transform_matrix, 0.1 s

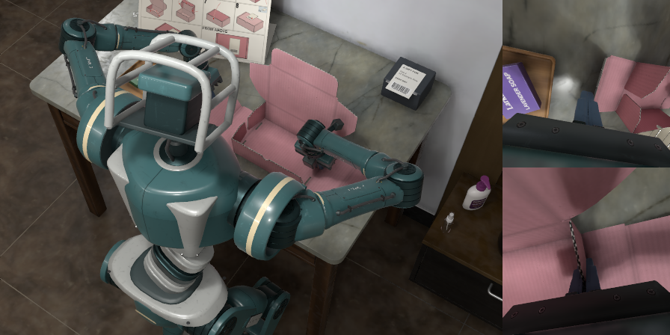R 449 -122 17, 30 -1 -95, -3 -100 0, 3. L 443 244 56, -2 -32 -95, -4 -95 32, 0. Base. Camera -570 -594 1569, 48 33 -82, 55 -83 -1
right matrix: 0.953 -0.034 0.302 0.449 -0.031 -0.999 -0.015 -0.122 0.302 0.005 -0.953 0.017; gripper: 0.003
left matrix: 0.999 -0.038 -0.018 0.443 -0.041 -0.946 -0.322 0.244 -0.005 0.322 -0.947 0.056; gripper: 0.000
base: 0.000 0.000 0.000

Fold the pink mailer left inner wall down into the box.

right matrix: 0.957 -0.022 0.290 0.447 -0.019 -1.000 -0.013 -0.121 0.290 0.007 -0.957 0.010; gripper: 0.004
left matrix: 0.999 -0.036 -0.020 0.442 -0.041 -0.910 -0.413 0.224 -0.003 0.414 -0.910 0.069; gripper: 0.015
